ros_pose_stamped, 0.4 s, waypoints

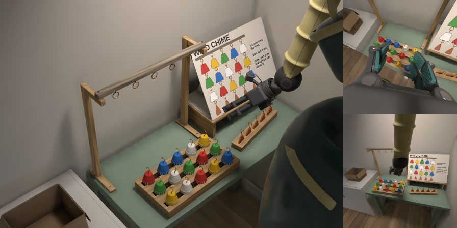R 619 -207 323, 51 46 -72, 34 -88 -33, 63. Camera -308 685 1403, 62 -42 -66, -56 -83 1
pose: {position: {x: 0.6186, y: -0.2067, z: 0.3231}, orientation: {x: -0.922, y: -0.111, z: -0.304, w: 0.215}}
gripper: {position: 0.0629}

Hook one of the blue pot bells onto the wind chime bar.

pose: {position: {x: 0.5787, y: -0.2178, z: 0.1607}, orientation: {x: -0.885, y: -0.069, z: -0.458, w: 0.038}}
